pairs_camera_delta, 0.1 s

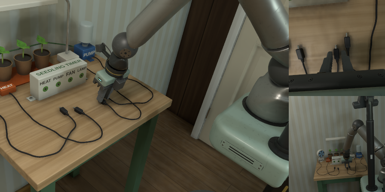R -138 2 999, -37 66 65, 63 -34 70, 21. Camera 1390, 18 -81 -56

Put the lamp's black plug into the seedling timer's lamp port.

position x=-2 y=+10 z=+7 rotation rx=+0.0 ry=-0.1 rz=+0.1
